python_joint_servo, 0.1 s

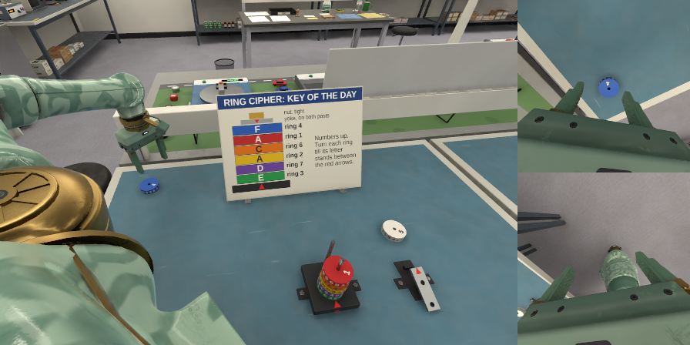R joints 130 92 -125 124 -127 108 -124, 340 -422 187, 0 0 -100, -84 -54 0, 110. L joints 86 102 -100 81 121 -84 -78, 264 678 108, 1 -3 -100, -98 -19 0, 70. Torso joints 347. Base. Head 48 42. Camera 119 62 570, 50 54 -67, 74 -68 0
right.servo_j([2.264, 1.600, -2.181, 2.170, -2.209, 1.890, -2.171])
right.gripper.move(0.110)
left.servo_j([1.506, 1.787, -1.744, 1.416, 2.119, -1.471, -1.353])
left.gripper.move(0.070)
torso.move(0.347)
base.move(0.000, 0.000, 0.000)
head.move(0.829, 0.740)

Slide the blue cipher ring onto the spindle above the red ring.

left.servo_j([1.470, 1.780, -1.798, 1.334, 2.122, -1.372, -1.292])
